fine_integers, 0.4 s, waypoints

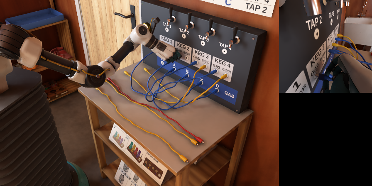R 575 -604 147, 55 -27 -79, -38 -92 6, 1, tips 15 35 105, 19 57 107, 6 45 63, -10 44 56, -22 42 51. Base. Camera -521 -945 754, 73 37 -58, 42 -91 -4
57462,-60408,14669,27661,-5144,9277,51,1489,3514,10541,1883,5663,10716,617,4467,6285,-1022,4352,5603,-2205,4184,5081,0,0,0

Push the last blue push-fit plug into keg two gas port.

57027,-59949,14669,27987,-5173,8622,0,2214,5962,8960,2368,3367,9028,617,4473,6282,-1032,4358,5608,-2219,4175,5101,11,4,7
